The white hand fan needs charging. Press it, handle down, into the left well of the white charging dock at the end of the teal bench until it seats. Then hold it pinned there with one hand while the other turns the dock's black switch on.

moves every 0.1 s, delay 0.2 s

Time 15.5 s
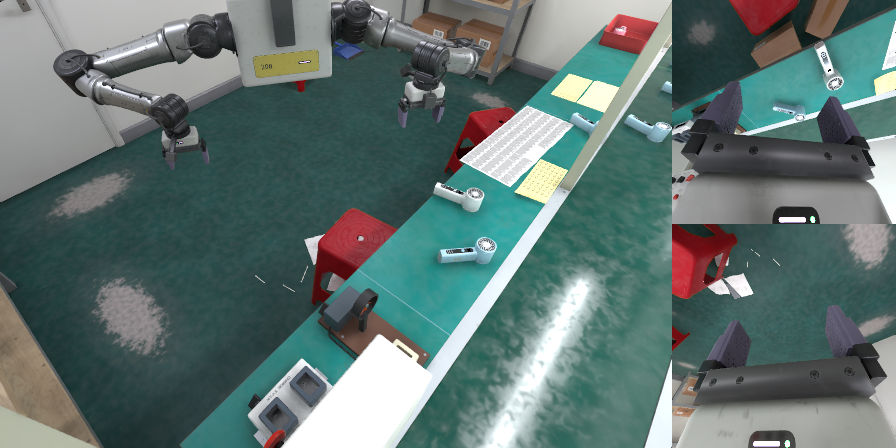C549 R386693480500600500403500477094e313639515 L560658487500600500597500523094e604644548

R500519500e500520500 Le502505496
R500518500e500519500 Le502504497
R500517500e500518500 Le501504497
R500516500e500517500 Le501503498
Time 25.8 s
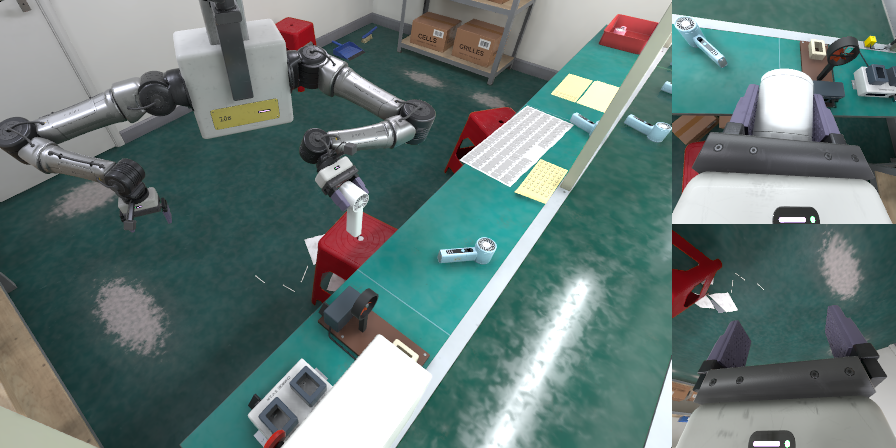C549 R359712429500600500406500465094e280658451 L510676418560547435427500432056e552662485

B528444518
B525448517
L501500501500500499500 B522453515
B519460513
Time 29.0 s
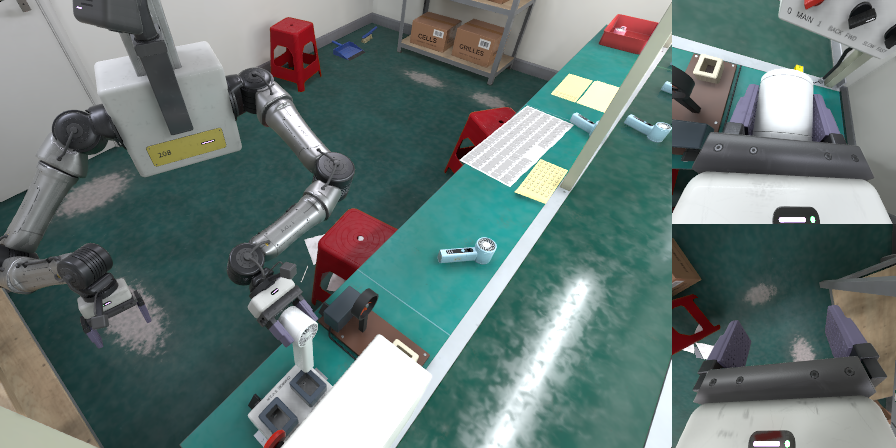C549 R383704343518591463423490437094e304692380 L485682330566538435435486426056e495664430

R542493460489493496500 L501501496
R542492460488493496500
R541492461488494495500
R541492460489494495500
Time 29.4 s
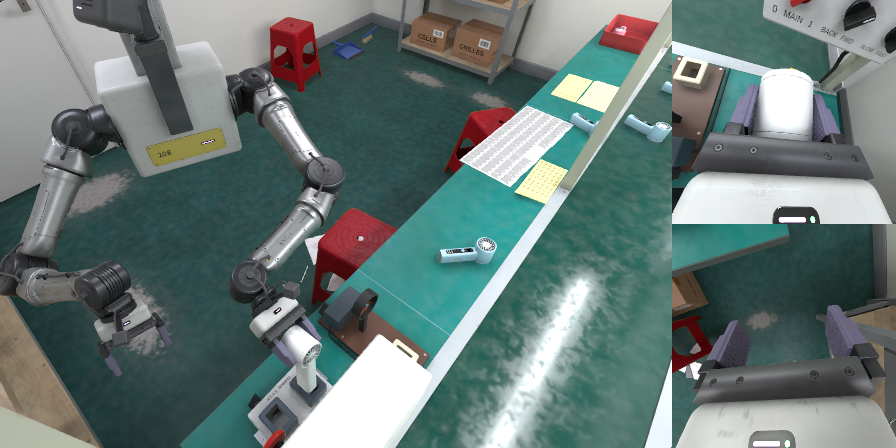C549 R401700326527584452429484432094e320691374 L486683325566537435434486426056e492665428

R540493461490494496500
R535493466490495496500
R528494473492496497500
R518497482495497498500
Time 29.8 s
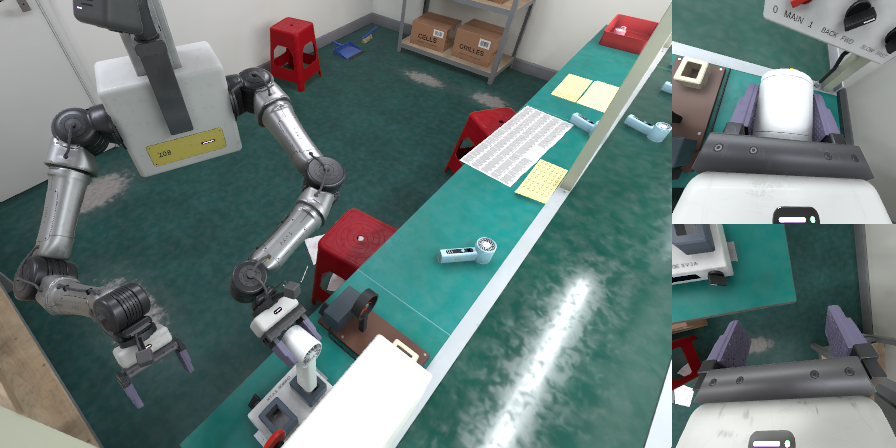C549 R419696310536574443434478429094e335689371 L486683325566537435434486426056e492665428

R509499489497498498500
R503500495
R500500498
hold
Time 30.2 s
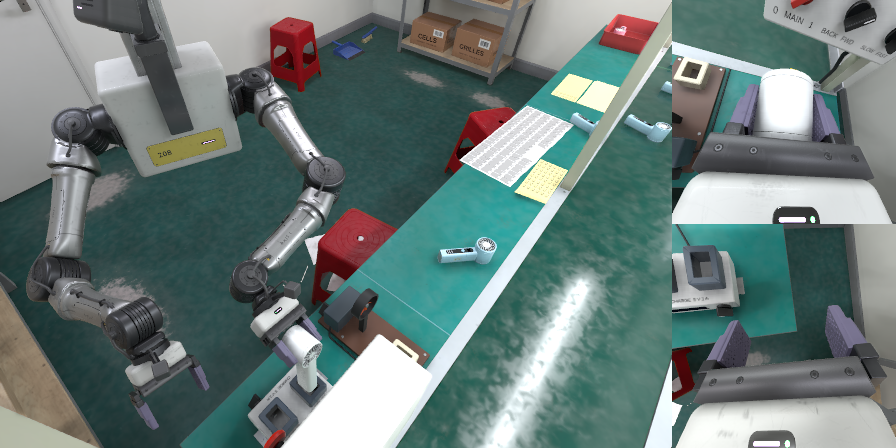C549 R426695303541569440436474428094e340687370 L486683325566538435434486426056e492665428

hold
hold
R504505505497500502460 L500502500
R509511511494500504460 L500504500
R516518520492499505460 L501506501500500499500
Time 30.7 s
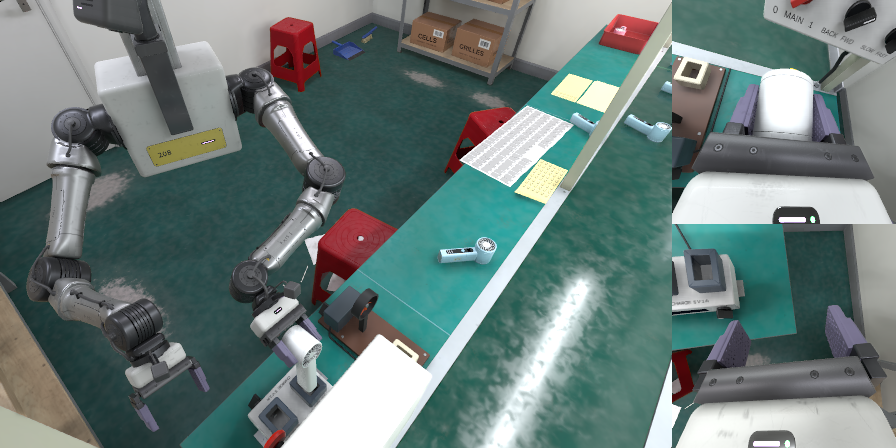C549 R426695303541568439436474428094e340688370 L486683325566538435434486426056e492665429

R520522525490499507460e508512507 L501506501
R523526528488499508460 L500505501
R524526529486498509460 L500503501
R524527530486498509460 L500502503
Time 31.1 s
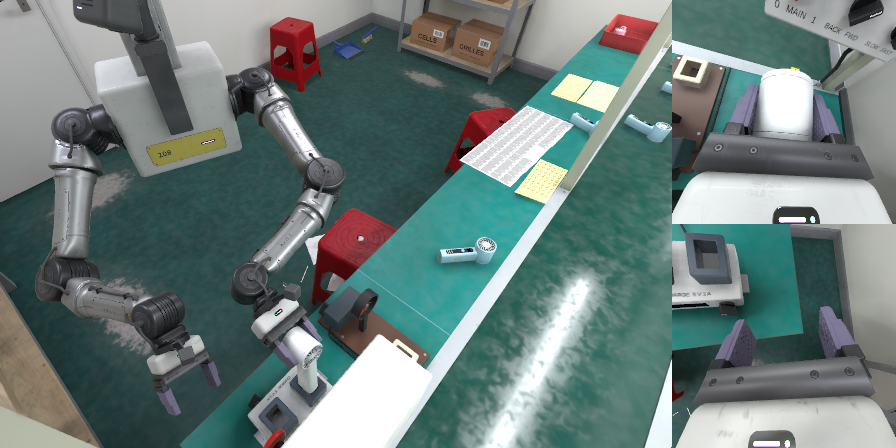C549 R433703312535563431440459432070e343693374 L486686325566537435434486426056e492666429

R525526531487499509460 L500502505
R523524528488499508500
R520521524489499507500 L501502501502500500500
R514516518492499505500 L500504497505500500500
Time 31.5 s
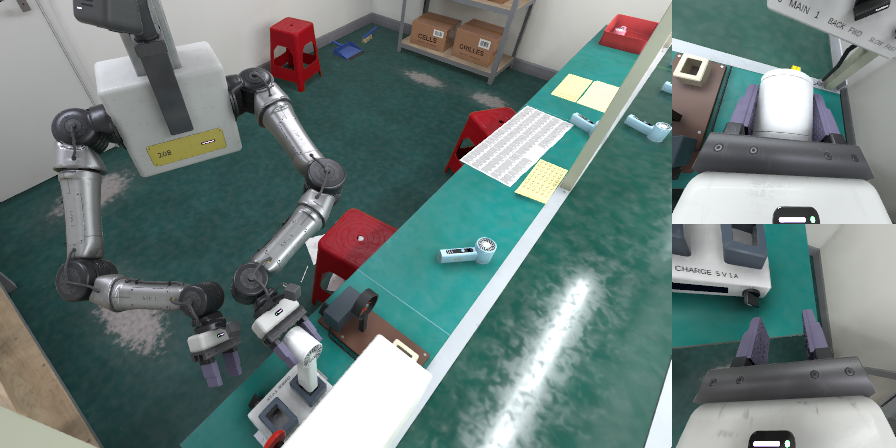C549 R443714325529553420448439440034e351700379 L486687327566537434434486426056e493667430

R509511512495499503500 L499507495507500499500
R504505506 L499505496506500499500
R501502502499500501500
hold
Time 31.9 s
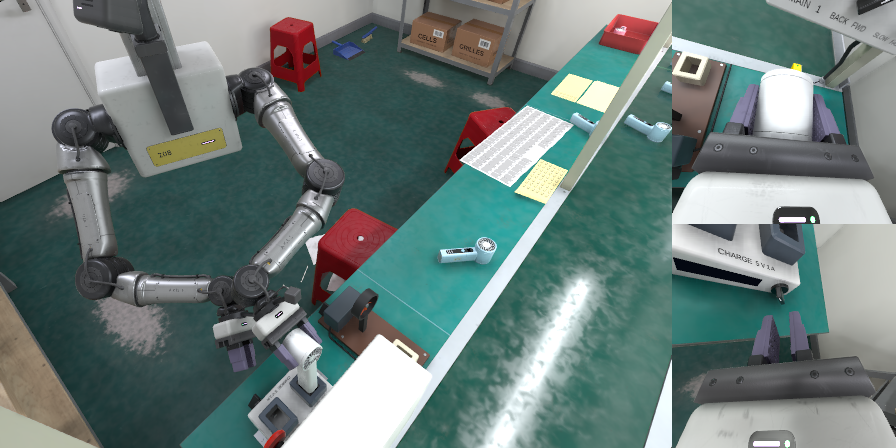C549 R449720331528545415453430447016e355703382 L486689325566540436434490426057e491666428

hold
R503505491 L500503500503500500500
R505510482 L500506498504500499500
R507512477 L500508497505500499500
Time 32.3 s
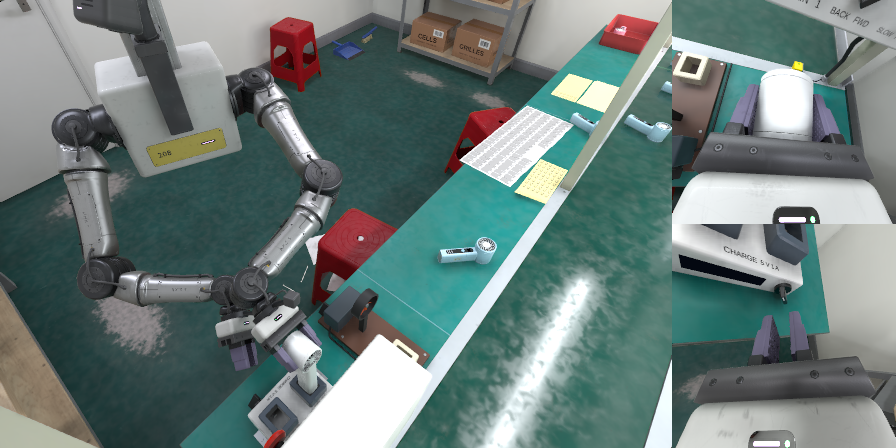C549 R449720331527545415453429447016e356703382 L486689325566540436434490426056e491666428

R508512478e513492498 L500508497505500500500
R507511481 L500508496506500500500
R506509484 L500508494506500499500
R505508486 L500507495505500499500
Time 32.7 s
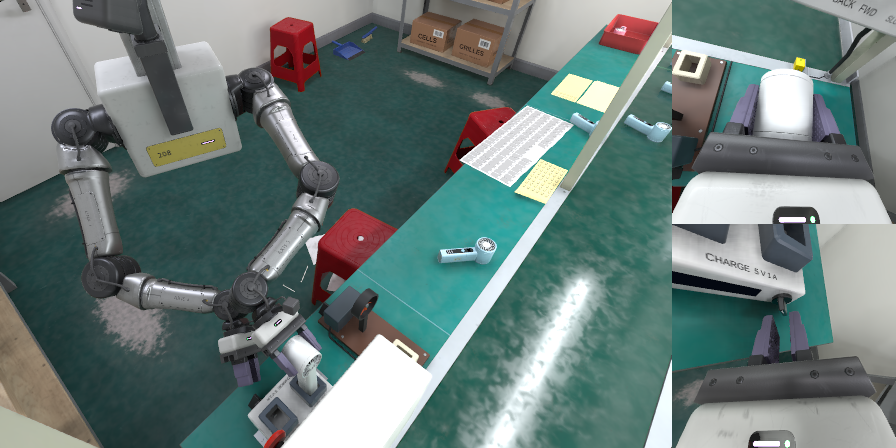C549 R452726321527545415453429447016e361700382 L486692323566544439434495425056e487666426

R504506488 L500505496503500500500
R503504493 L500504498502500500500
hold
L500504500
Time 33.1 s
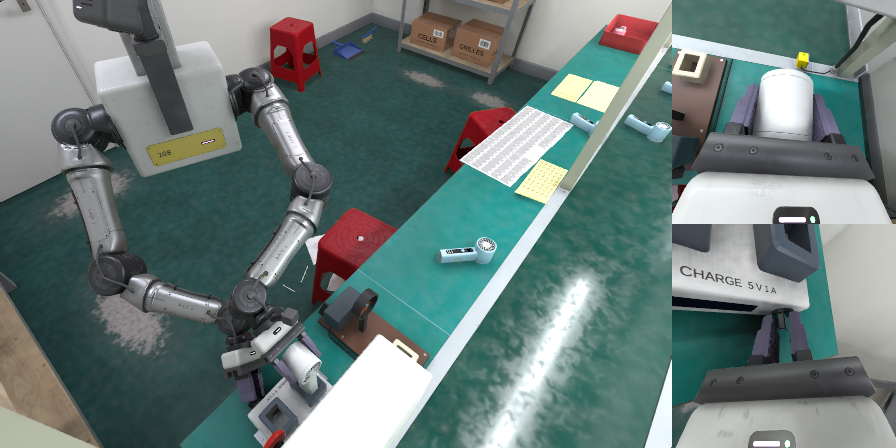C549 R454729316527545415453429447016e365699382 L486693321566547442434500425056e484666424

hold
R499500500500500500484
hold
hold
hold
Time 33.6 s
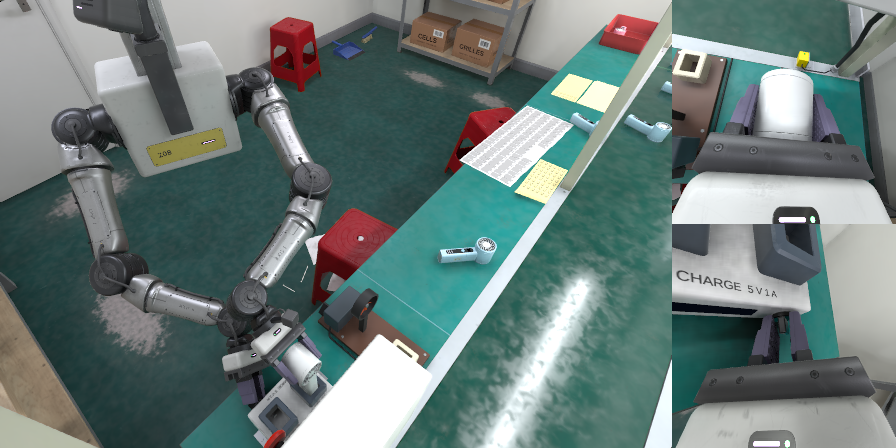C549 R454729316528545415453429447016e365699382 L486693321566547442434500425056e484666424

hold
hold
R500500499501501500500
R500500499503501498500
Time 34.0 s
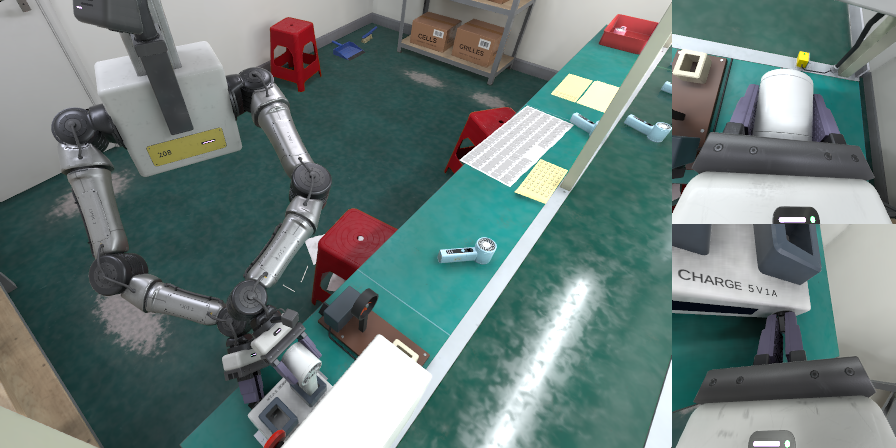C549 R454729316528545415453429447008e365699382 L486693321566547442434500425056e484666424

R500500499506501495500
R499500498510501492500
R499500498513501489500
R499500498514500488500
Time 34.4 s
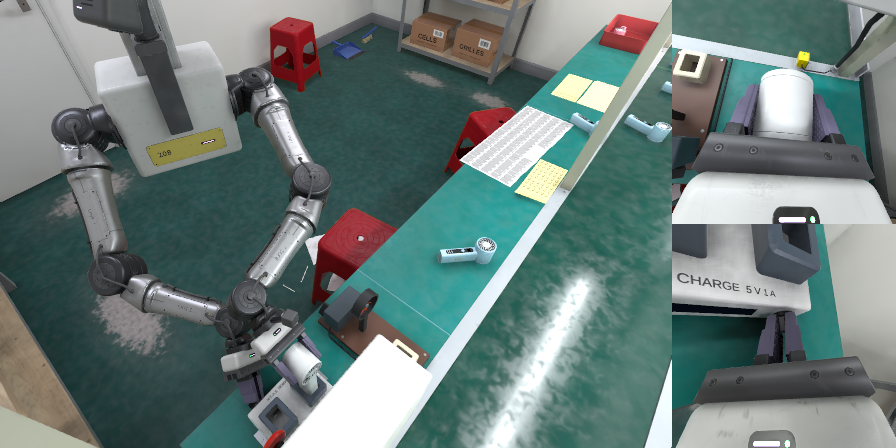C549 R454729316531549419449437442008e364699382 L486693321566547442434500425056e484666424

R499500498514500488500
R499500498514500488500
R499500498514501488500
R499500498514501488500
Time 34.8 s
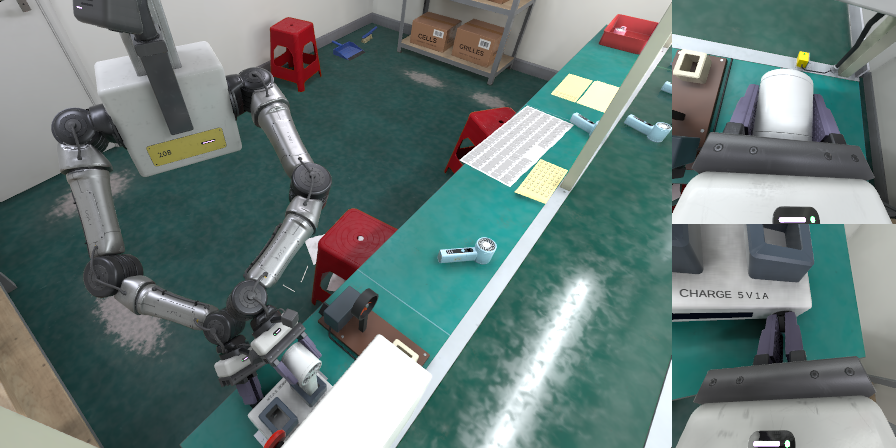C549 R454729316540559430439460431008e361700382 L486693321566547442434500425056e484666424

R499500498514500488500
R499500498514500488500e494498496
R499500498514500488500
R499500498514500488500
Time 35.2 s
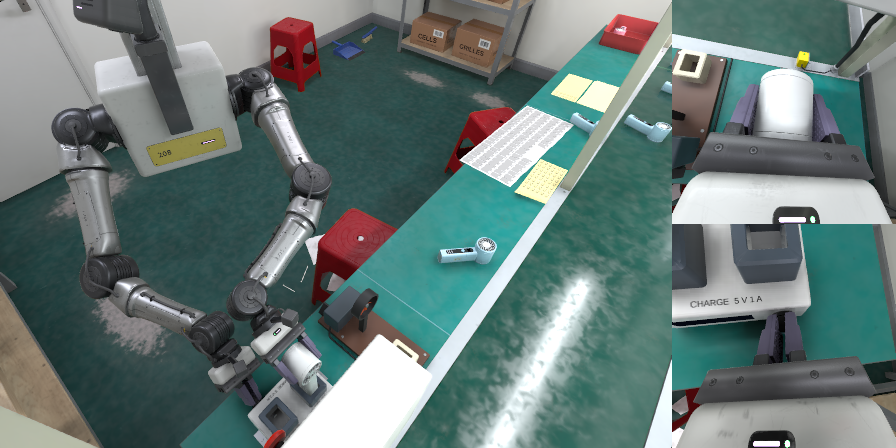C549 R454728316551563442435485426008e358700381 L486693321566547442434500425056e484666424

R499500498514500488500
R499500498514501488500
R499500498514501488500
R499500498514500488500
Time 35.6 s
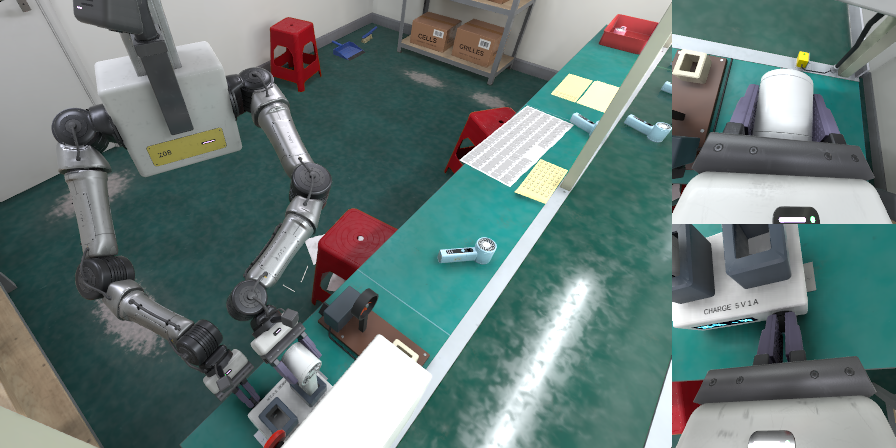C549 R454728315563564455434512426008e356700380 L486693321566547442434500425056e484666424

R499501498514500488500
R499501498514500489500
R499501498514500489500
R499501498514500488500
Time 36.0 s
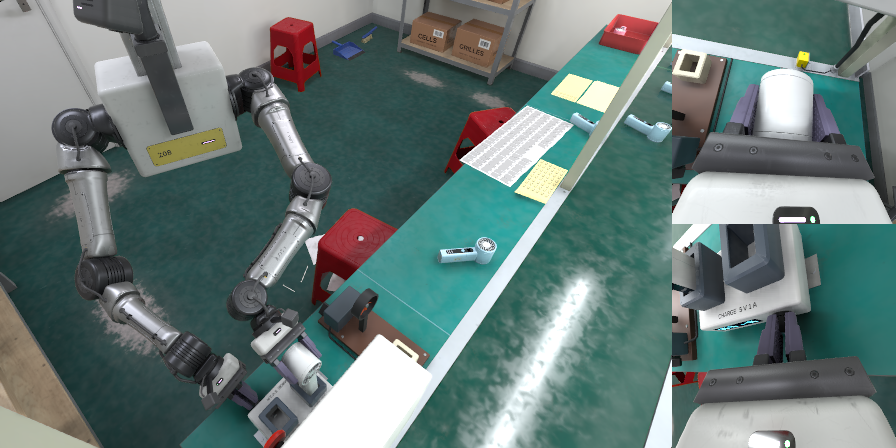C549 R454728315574559468439538431008e355701381 L486693321566547442434500425056e484666424

R499501498514500488500
R499501498513500489500
R499501498512500490500
R499501498510500492500
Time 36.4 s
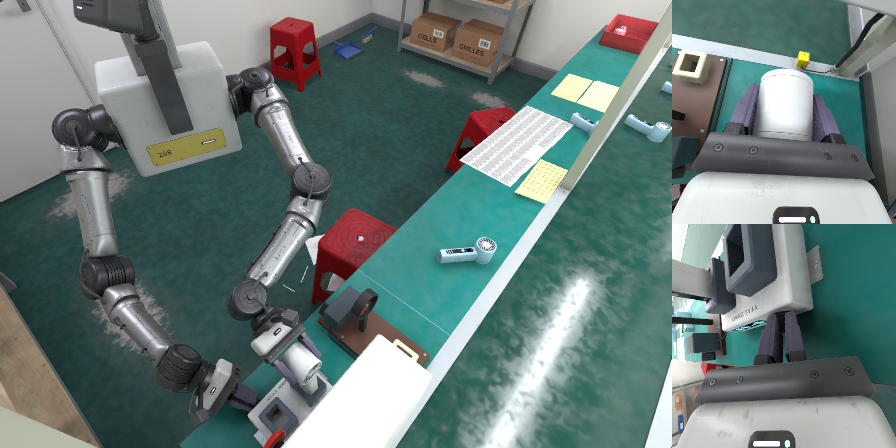C549 R454729315584550479448561441008e356702382 L486693321566547442434500425056e484666424

R499501498507500495500
R499501498503500498500
hold
hold
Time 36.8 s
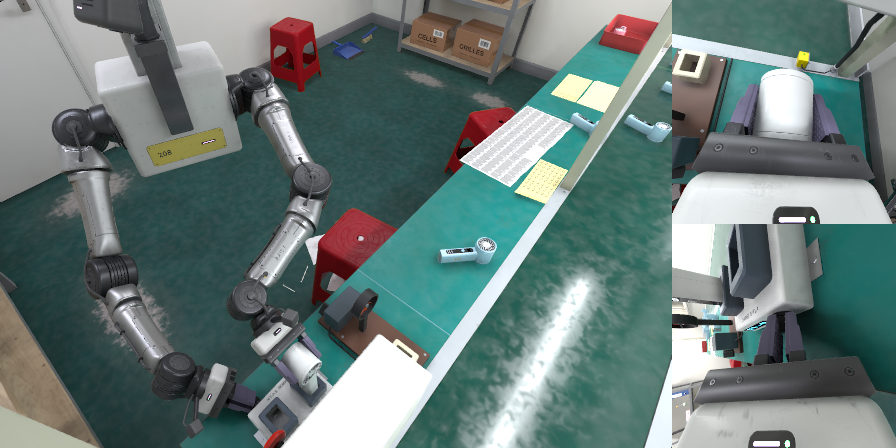C549 R454729315588545483454571447008e358702383 L486693321566547442434500425056e484666424

R499501498501500500510 L500504500500500500522
hold
hold
R501499500
L500504500
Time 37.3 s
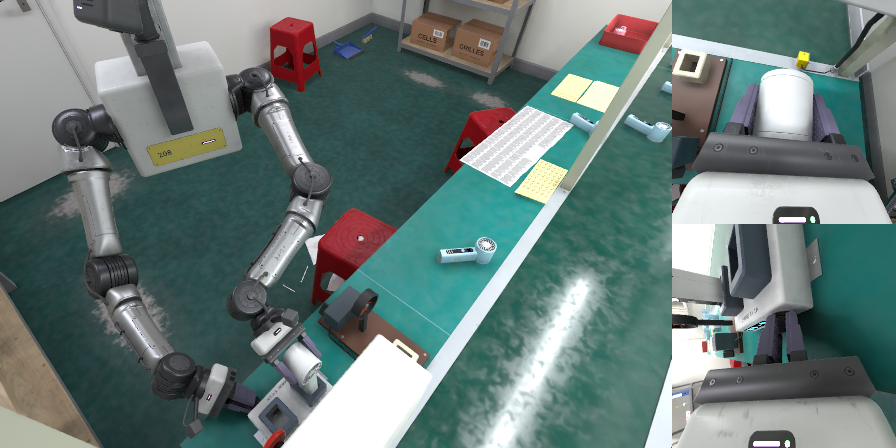C549 R453729314588545483453571447018e358702383 L486693321566547442434500425056e484666424

hold
R500500500
hold
R498500500 L499499501
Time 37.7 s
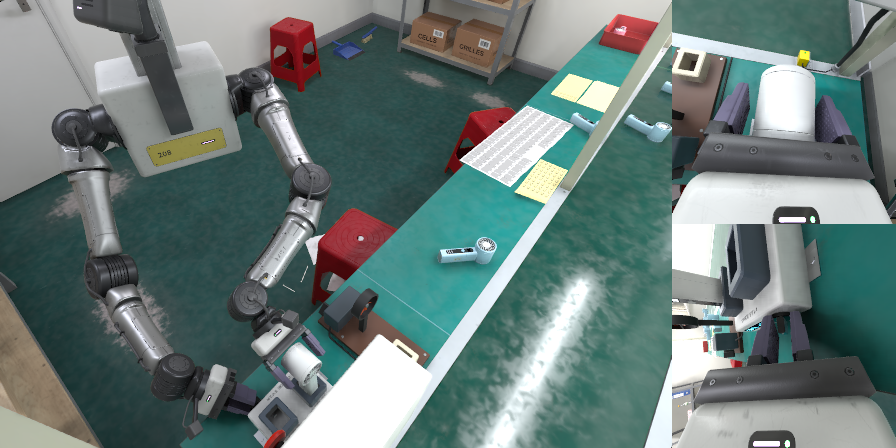C549 R453729315588545484454571448018e358702383 L486694321566547442434500425078e484666424

R492497502 L493494506
R484492504 L487487512
R475488505 L480480517
R469486505e462506498 L475476521e510489503
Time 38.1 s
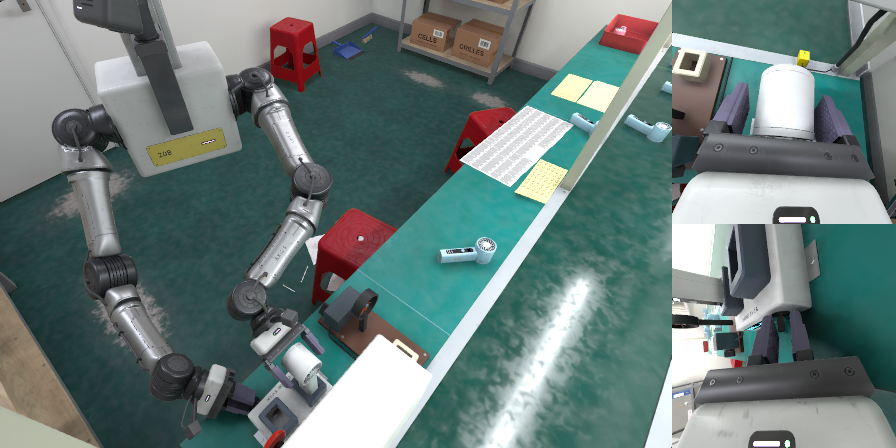C549 R451728315588545484454571448018e354703383 L484693322566547442434500425078e486666425

R467484506e461504498 L472474523
R469484506 L474475523
R476487505 L480480518
R484491503 L486486513
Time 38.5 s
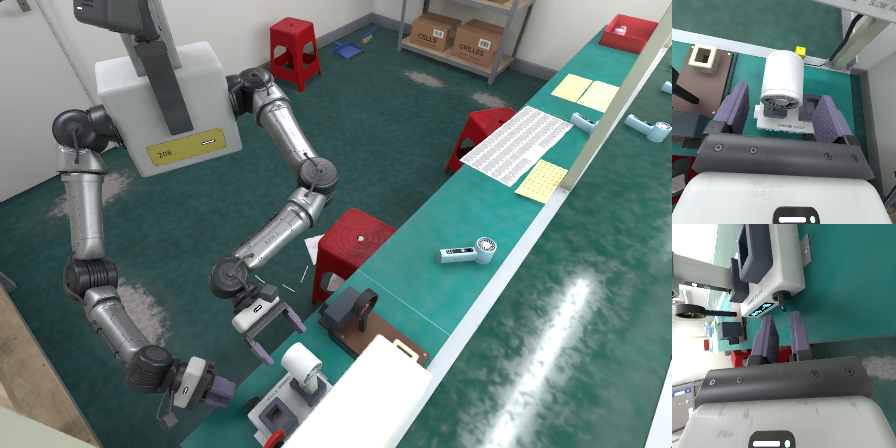C549 R438721317588545483453571448018e338706382 L474683331566547441434500425078e490661426

R492495501 L493493506
hold
L500500500
hold
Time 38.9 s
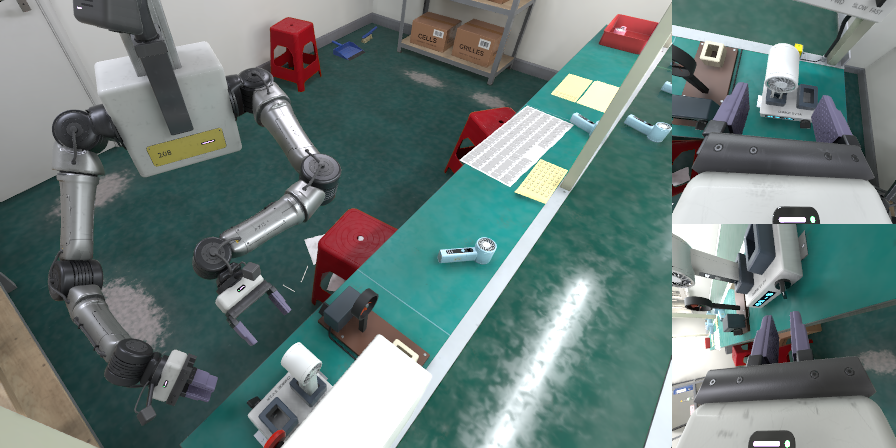C549 R432718319588545484454571448018e333706383 L468678336566547442434500425078e490660426

hold
hold
hold
hold
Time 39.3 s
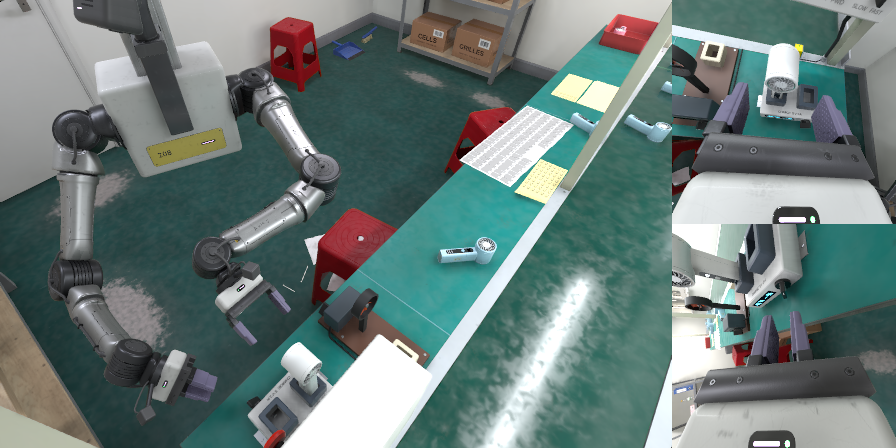C549 R433718319588545484454571448018e333706383 L468678336566547442434500425078e490660426

hold
hold
hold
hold
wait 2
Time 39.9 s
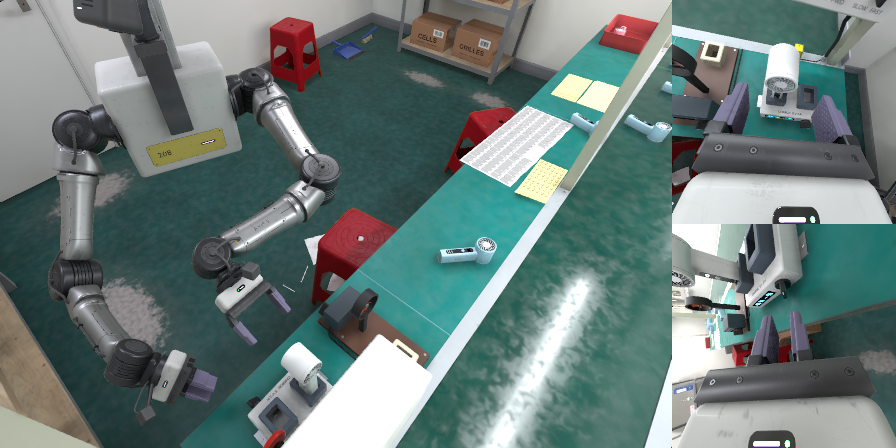C549 R433718319588545484454571448018e333706383 L468678336566547442434500425078e490660426

hold
hold
hold
hold
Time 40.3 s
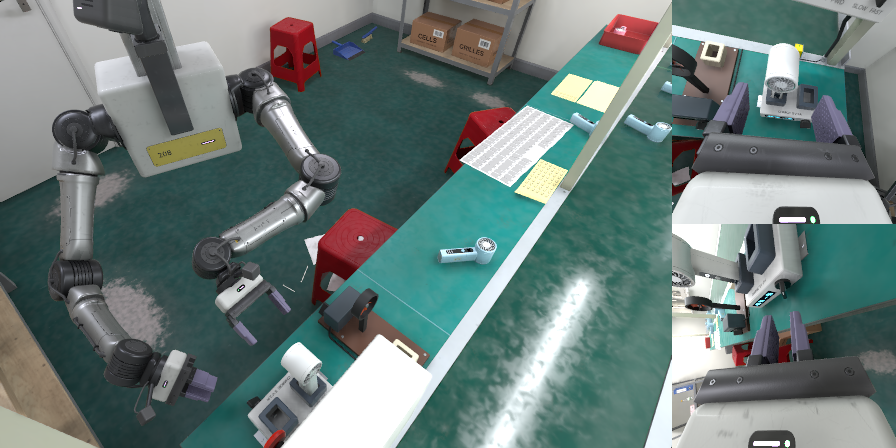C549 R433718319588545484454571448018e333706383 L468678336566547442434500425078e490660426

done
